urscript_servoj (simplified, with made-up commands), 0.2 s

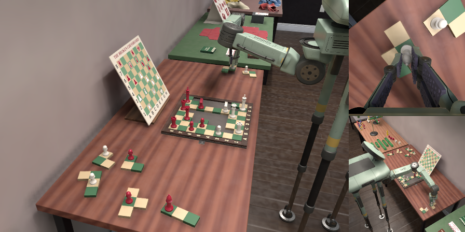R joints 11 103 94 88 77 86 27, 548 -464 72, 0 0 -100, -82 57 0, 17. Torso joints 617. Base. Camera 512 1240 731, 19 -83 -53, -97 -22 1
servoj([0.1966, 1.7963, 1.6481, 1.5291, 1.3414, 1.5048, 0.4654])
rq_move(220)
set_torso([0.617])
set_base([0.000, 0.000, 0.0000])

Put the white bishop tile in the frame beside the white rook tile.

servoj([0.1982, 1.8246, 1.6221, 1.5134, 1.3132, 1.5373, 0.4740])
rq_move(254)
set_base([0.000, 0.000, -0.0001])
